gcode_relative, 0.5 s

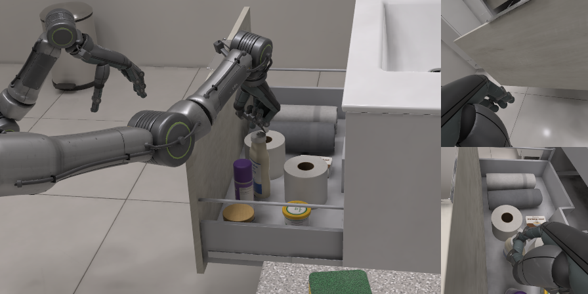R 796 45 231, -42 20 -89, 90 21 -38, 0, tips 39 93 113, 35 131 144, 6 48 76, -12 45 70, -26 44 65. L 623 338 259, 0 0 -100, -100 0 0, 114, tips 18 13 147, 25 -124 148, 5 -124 149, -15 -125 145, -33 -123 122. Camera -63 -1275 1062, 45 75 -49, 83 -55 -7

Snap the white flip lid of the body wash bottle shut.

T1 G91 G1 X19.0 Y-3.4 Z4.9 A3.2 B-1.7 C-1.8 S0.0
